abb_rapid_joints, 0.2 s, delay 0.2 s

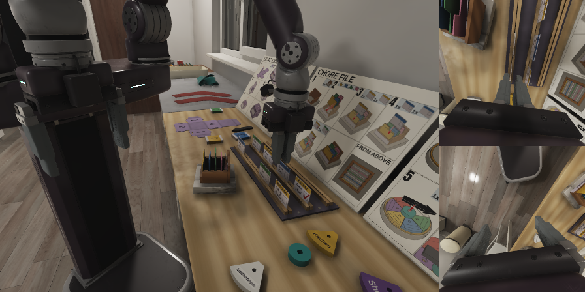R joints -11 13 14 133 0 21 11, 322 -137 979, 0 0 -100, 0 100 0, 94. L joints 1 32 41 73 1 35 -43, 485 198 881, -2 -1 -100, 66 76 -2, 13. Torso joints 740. Base. Camera 665 -261 1140, -55 71 -44, 79 62 0
T_ROB_R: MoveAbsJ [-11.2,13.0,13.7,132.7,-0.1,20.6,11.3], vmax, fine, tool0;
T_ROB_R: g_MoveTo 94.0;
T_ROB_L: MoveAbsJ [1.4,32.5,40.8,72.6,0.7,35.4,-42.9], vmax, fine, tool0;
T_ROB_L: g_MoveTo 13.0;
Set_torso [739.6];
Set_base [0.0,0.0,0.0];

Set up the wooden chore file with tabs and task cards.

T_ROB_R: MoveAbsJ [-11.2,13.0,13.7,132.8,0.0,20.6,11.2], vmax, fine, tool0;
T_ROB_L: MoveAbsJ [2.7,48.2,32.7,57.3,-0.5,42.0,-39.8], vmax, fine, tool0;
